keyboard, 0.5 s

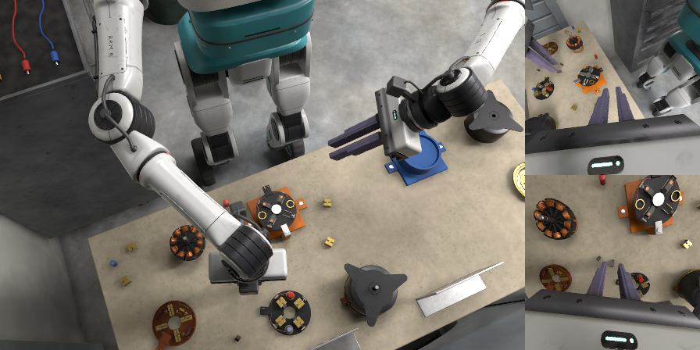R -14 879 131, 0 100 0, 100 0 5, 26. L 161 786 375, -64 77 -2, -4 0 100, 17. Base. Camera 1788, 1 93 37, 100 -1 0

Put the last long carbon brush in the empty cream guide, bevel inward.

R> f26
